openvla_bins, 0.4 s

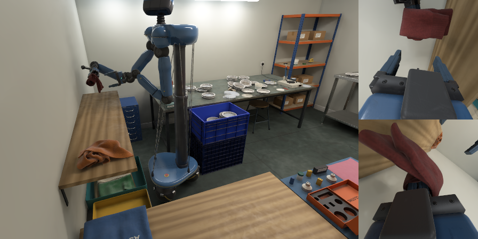R -703 -314 1590, 21 73 -65, 71 -57 -41, 8. L -565 -311 1562, -96 25 -9, 19 87 45, 87. Base. Camera 1676, -2 -90 -44

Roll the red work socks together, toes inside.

128 128 128 128 128 128 2 121 125 133 138 125 129 235 128 128 128
